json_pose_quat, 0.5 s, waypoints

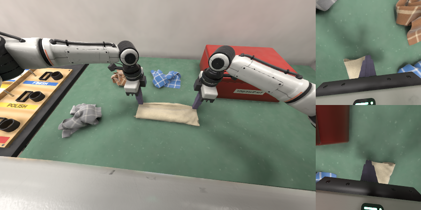R 476 -147 815, 0 4 -100, -100 1 0, 0. L 478 131 814, 0 -4 -100, 100 -2 0, 0. Base. Head 6 54. Camera 142 7 1268, 58 6 -81, 10 -99 0
{"right": {"position": [0.476, -0.147, 0.815], "rotation": [0.014, -0.702, 0.711, 0.015], "gripper": 0.000}, "left": {"position": [0.478, 0.131, 0.814], "rotation": [0.013, 0.713, 0.701, -0.014], "gripper": 0.000}, "base": [0.000, 0.000, 0.000], "head": [0.101, 0.949]}

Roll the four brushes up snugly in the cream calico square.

{"right": {"position": [0.479, -0.149, 0.813], "rotation": [0.014, -0.702, 0.712, 0.013]}, "left": {"position": [0.479, 0.134, 0.811], "rotation": [0.012, 0.713, 0.701, -0.013]}}
